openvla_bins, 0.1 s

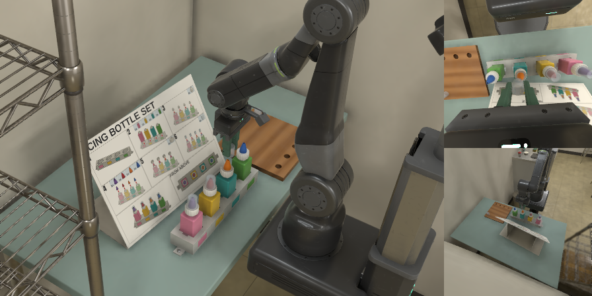R 21 1 1609, -6 75 66, -53 54 -66, 25. Base. Camera 1242, 6 -75 -65

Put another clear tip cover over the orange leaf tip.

127 129 128 128 128 128 0 128 128 128
